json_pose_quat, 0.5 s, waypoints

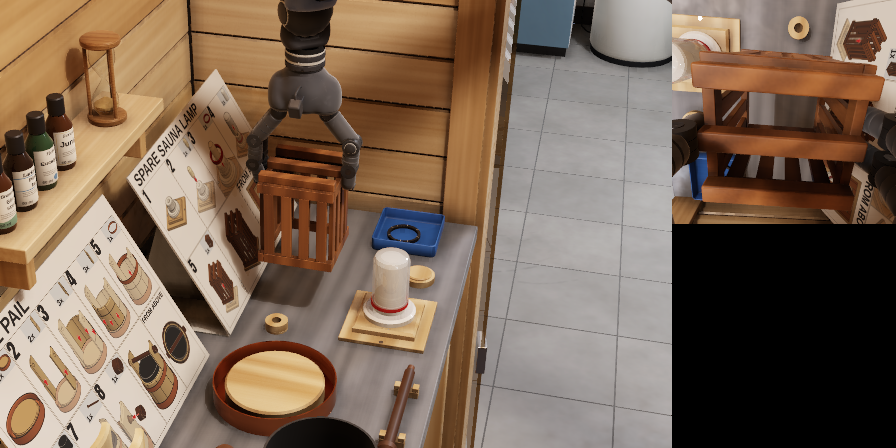R 917 -160 234, 0 0 -100, 98 22 0, 114, tips 0 -70 177, 15 67 178, -15 67 178. Base. Camera 219 1205 1062, 36 -78 -52, -90 -43 2
{"arm": {"position": [0.917, -0.160, 0.234], "rotation": [0.000, -0.625, -0.781, -0.002], "gripper": 0.114, "thumb": [0.000, -0.070, 0.177], "index": [0.015, 0.067, 0.178], "middle": [-0.015, 0.067, 0.178]}, "base": [0.000, 0.000, 0.000]}

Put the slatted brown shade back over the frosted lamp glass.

{"arm": {"position": [0.832, -0.158, 0.310], "rotation": [0.002, -0.625, -0.781, 0.001], "gripper": 0.100, "thumb": [0.000, -0.054, 0.178], "index": [0.015, 0.053, 0.179], "middle": [-0.015, 0.052, 0.179]}}
